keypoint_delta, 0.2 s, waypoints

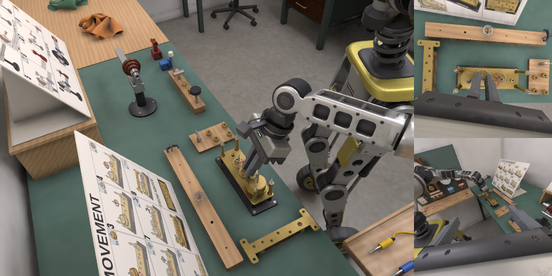R 61 341 943, 9 35 -93, -99 -1 -10, 110. L 61 606 462, -38 92 -11, -28 0 96, 11. Base. Camera 1536, -4 73 68, 100 6 0

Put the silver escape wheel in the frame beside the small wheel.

R500500500 L501498500499500496497500504 B501500500
